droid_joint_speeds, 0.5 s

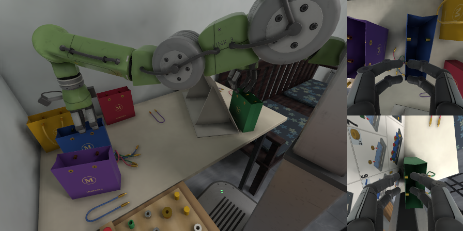R joints -10 -60 40 127 129 136 -99, 211 -174 172, 0 0 -100, -53 -85 0, 21, tips 19 -18 146, 18 19 147, -18 18 147, -18 -19 146. L joints 31 -26 80 44 138 122 -90, 415 403 161, 0 0 -100, 96 -29 0, 7, tips 18 11 131, 18 -12 131, -18 -12 131, -18 12 131. Torso joints 817. Base. Camera -81 477 509, 60 -54 -59, -67 -74 -2

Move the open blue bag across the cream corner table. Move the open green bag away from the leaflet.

[-0.03, 0.11, -0.19, -0.06, 0.15, -0.23, 0.16, 0.98, 0.000, 0.017, 0.000, 0.000, -0.017, 0.000, 0.000, -0.017, 0.000, 0.000, 0.017, 0.000, 0.00, 0.07, -0.18, 0.00, 0.10, -0.18, 0.10, 1.00, 0.000, -0.007, -0.002, 0.000, 0.011, -0.002, 0.000, 0.011, -0.002, 0.000, -0.011, -0.002, 0.000, 0.000, 0.000, 0.000]
